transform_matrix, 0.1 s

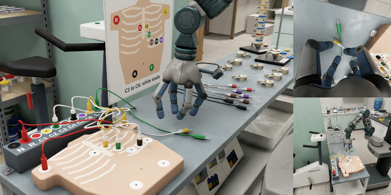R 477 -36 76, 5 7 -100, 56 83 9, 78, tips 0 -48 157, 18 0 157, 0 49 161, -18 0 157. Base. Camera 35 651 459, 58 -72 -39, -78 -63 0
matrix: -0.829 0.558 0.046 0.477 0.560 0.825 0.074 -0.036 0.003 0.088 -0.996 0.076; gripper: 0.078; thumb: 0.000 -0.048 0.157; index: 0.018 0.000 0.157; middle: 0.000 0.049 0.161; ring: -0.018 0.000 0.157
base: 0.000 0.000 0.000

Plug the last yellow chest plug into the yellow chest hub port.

matrix: -0.834 0.550 0.046 0.477 0.552 0.830 0.075 -0.036 0.003 0.088 -0.996 0.066; gripper: 0.075; middle: 0.000 0.045 0.159; ring: -0.017 0.000 0.157
